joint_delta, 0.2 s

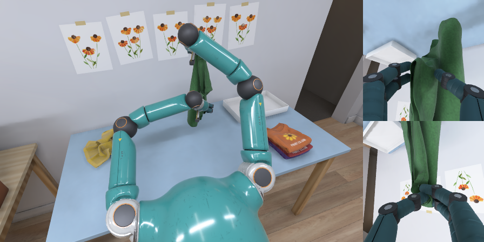R joints 165 53 -74 68 58 -115 -29, 588 -215 564, 73 -47 -50, 54 84 1, 0, tips 0 1 139, 12 2 143, -12 8 146. L joints 143 27 -70 86 -110 75 152, 540 -213 276, 61 -43 -67, 57 82 -1, 37, tips 0 27 145, 12 -27 146, -12 -27 146. Torso joints 323. Base. Camera -246 116 843, 77 -20 -60, -30 -95 -6

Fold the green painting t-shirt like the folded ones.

Rt500519487i500484491m500476487 L500500500500500500500492t500496500i500505500m500505500 B500500500
